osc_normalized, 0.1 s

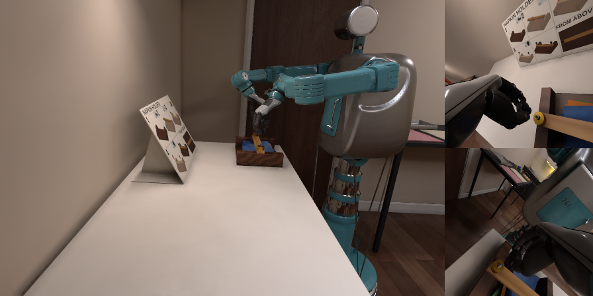R 440 -116 157, 0 0 -100, -100 0 0, 19, tips 16 30 124, 24 63 125, 6 64 126. L 452 125 158, 0 0 -100, -71 -71 0, 19, tips 15 -30 124, 25 -63 125, 7 -63 125. Base. Camera 602 1277 436, 1 -95 -30, -100 -2 4

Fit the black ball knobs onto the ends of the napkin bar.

[0.014, -0.001, -0.028, 0.000, 0.000, 0.000, 0.92, 0.000, 0.000, 0.000, 0.000, 0.000, 0.000, 0.000, 0.000, 0.000, -0.004, -0.008, -0.027, 0.000, 0.000, 0.000, 0.92, 0.000, 0.000, 0.000, 0.000, 0.000, 0.000, 0.000, 0.000, 0.000, 0.000, 0.000, 0.000]
